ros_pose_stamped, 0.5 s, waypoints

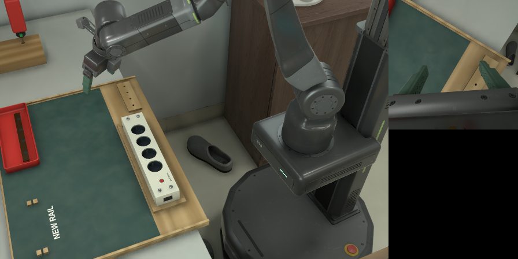R 571 -307 103, 17 -29 -94, -86 -51 0, 92. Camera 789 701 910, -32 -63 -71, -89 45 0
pose: {position: {x: 0.5710, y: -0.3070, z: 0.1031}, orientation: {x: 0.856, y: -0.488, z: 0.149, w: 0.084}}
gripper: {position: 0.0919}

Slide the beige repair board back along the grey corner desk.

pose: {position: {x: 0.5384, y: -0.1276, z: 0.1118}, orientation: {x: 0.708, y: -0.706, z: 0.017, w: 0.015}}
